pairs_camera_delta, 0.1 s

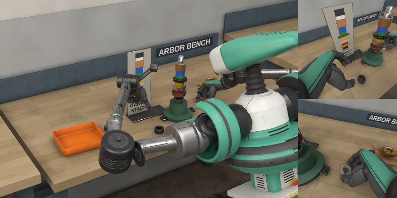R 230 17 1989, -45 87 20, -47 -43 77, 19, tips 16 24 124, 15 71 125, 6 45 63, -10 42 56, -22 42 51. L -10 18 1720, 44 68 58, 37 45 -81, 51, tips 15 -14 124, 24 -79 125, 6 -79 125, -10 -40 66, -21 -39 59. Base. Camera 957, 2 -88 -47

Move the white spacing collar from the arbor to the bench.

R: position x=+0 y=+2 z=+1 rotation rx=-0.1 ry=+0.2 rz=-0.1 grip=+2 thumb thumb_x=-1 thumb_y=-3 thumb_z=+0 index index_x=+0 index_y=+1 index_z=+0 middle middle_x=+0 middle_y=+0 middle_z=+1 ring ring_x=+0 ring_y=+0 ring_z=+0 little little_x=+0 little_y=+0 little_z=+0 | L: position x=+0 y=+0 z=+1 rotation rx=-0.1 ry=+0.0 rz=+0.0 grip=-1 thumb thumb_x=+0 thumb_y=-1 thumb_z=+0 index index_x=+0 index_y=+0 index_z=+0 middle middle_x=+0 middle_y=+0 middle_z=+0 ring ring_x=+0 ring_y=+0 ring_z=+0 little little_x=+0 little_y=+0 little_z=+0 | base forward=+0 left=+0 turn_left=+0.0
